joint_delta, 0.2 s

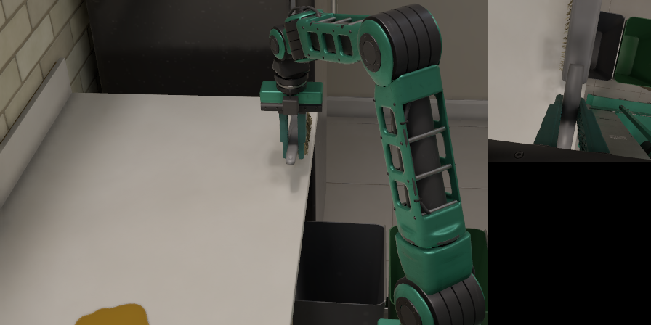R joints 54 13 -3 105 -2 61 35, 548 -496 70, -1 0 -100, -100 0 1, 22. Camera 395 964 1083, 15 -80 -58, -99 -14 -6

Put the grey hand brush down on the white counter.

R463514528478517505549478
